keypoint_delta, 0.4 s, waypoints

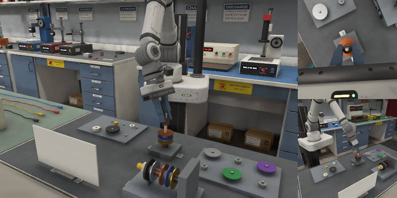R 55 333 775, 27 91 -32, -77 0 -63, 21. Base. Camera 466, 0 32 95, 100 0 0

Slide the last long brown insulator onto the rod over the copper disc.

R500531501495500495505500503 B499500500
